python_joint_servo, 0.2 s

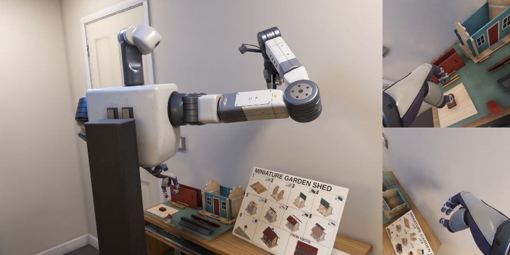R joints 86 96 -40 121 98 -96 27, 364 -423 588, 0 1 -100, 100 0 0, 14, tips 15 32 124, 23 61 126, 6 61 125, -10 40 66, -21 39 59. L joints 64 41 -112 118 10 -58 85, 418 85 108, 1 -1 -100, -92 40 -1, 32, tips 15 -23 124, 24 -71 125, 7 -70 125, -10 -40 66, -22 -39 59. Torso joints 920. Base. Camera -943 -630 668, 91 39 -15, 38 -92 -7
right.servo_j([1.504, 1.678, -0.697, 2.103, 1.718, -1.676, 0.470])
right.gripper.move(0.014)
right.move_thumb(0.015, 0.032, 0.124)
right.move_index(0.023, 0.061, 0.126)
right.move_middle(0.006, 0.061, 0.125)
right.move_ring(-0.010, 0.040, 0.066)
right.move_little(-0.021, 0.039, 0.059)
left.servo_j([1.110, 0.714, -1.957, 2.062, 0.177, -1.008, 1.491])
left.gripper.move(0.032)
left.move_thumb(0.015, -0.023, 0.124)
left.move_index(0.024, -0.071, 0.125)
left.move_middle(0.007, -0.070, 0.125)
left.move_ring(-0.010, -0.040, 0.066)
left.move_little(-0.022, -0.039, 0.059)
torso.move(0.920)
base.move(0.000, 0.000, 0.000)

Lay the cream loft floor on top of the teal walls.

right.servo_j([1.504, 1.680, -0.698, 2.102, 1.718, -1.674, 0.467])
right.move_index(0.023, 0.062, 0.126)
right.move_middle(0.006, 0.062, 0.125)
right.move_ring(-0.010, 0.040, 0.065)
right.move_little(-0.022, 0.039, 0.059)
left.servo_j([1.064, 0.806, -1.972, 2.017, 0.110, -0.898, 1.477])
left.move_thumb(0.015, -0.023, 0.125)
left.move_little(-0.021, -0.039, 0.060)
